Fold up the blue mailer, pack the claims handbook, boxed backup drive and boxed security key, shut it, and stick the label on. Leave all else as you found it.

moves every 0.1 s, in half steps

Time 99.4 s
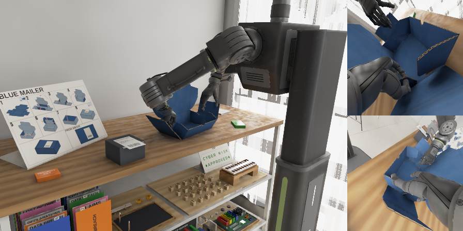C515 R555587625519597515424524439037t563562577i519614587m503609601r486587602l471562588e635530627 L499608589493600505438500422000t513468591i516457591m506462550r491464545l482465542e487546499

Rt489523484i504506495m500513491r500527488l494535489
Rt494509493i501496503r500504496l499514490
Rt500499501i499476511m500481510r501493505l502503497
Rt502496504i497457509m500464509r502474509l504489505
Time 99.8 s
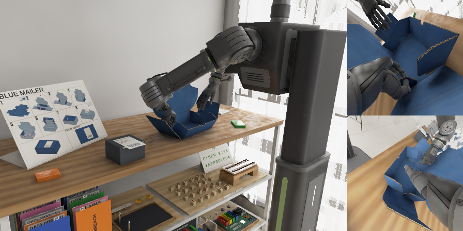C515 R555587625519597515424524439017t552585561i522611589m504620594r486615588l466600575e635530627 L499608589493600505438500422000t513468591i516457591m506462550r491464545l482465542e487546499

Ri498461501m501456501r503458505l506470507
Rt502497503i499472494m500464494r502460497l506465502
Rr501476494l504473495
Rt500499502l502486495
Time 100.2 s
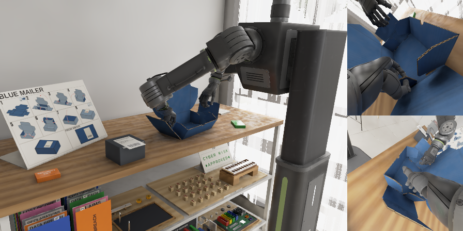C515 R555587625519597515424524439000t554581566i520569589m504573594r488570591l473564580e635530627 L499608589493600505438500422000t513468591i516457591m506462550r491464545l482465542e487546499

Rr500496498l501494497
R498504498
R507524484
R513544472500498498500
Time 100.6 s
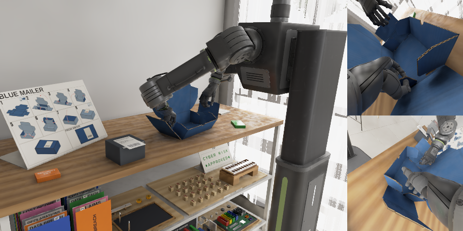C515 R555588624519597515424524439000t554581567i520568588m504571593r489566589l474558577e635531627 L499608589493600505438500422000t513468591i516457591m506462550r491464545l482465542e487546499

R513554472
R505548486500498500500
R492536502
R481524513
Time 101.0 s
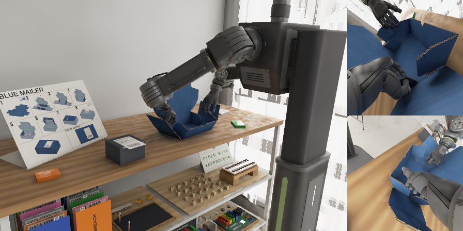C515 R557596622519597515425524438000t554581567i520568588m504571593r489566589l474558577e636534625 L499608589493600505438500422000t513468591i516457591m506462550r491464545l482465542e487546499

R471516521
R469514523
R469516523
R469520523i499501501e466502499
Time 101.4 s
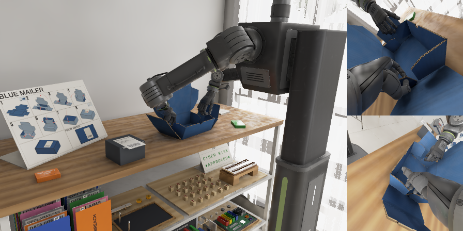C515 R553598625519597515425524438000t554581567i520566587m504571593r489566589l474558577e631536625 L499608589493600505438500422000t513468591i516457591m506462550r491464546l482465542e487545499

R471522521i499502501
R475522519
R484520511i500503501
R490520508
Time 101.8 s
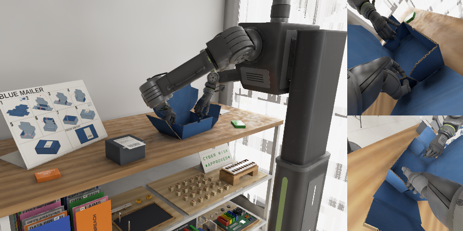C515 R549602629519597515425524438000t554581567i519568588m504571593r489566589l474558577e626536624 L499608589493600505438500422000t513468591i516457591m506462550r491464545l482465542e487546499

R494516502i501500500
R496516500
hold
hold
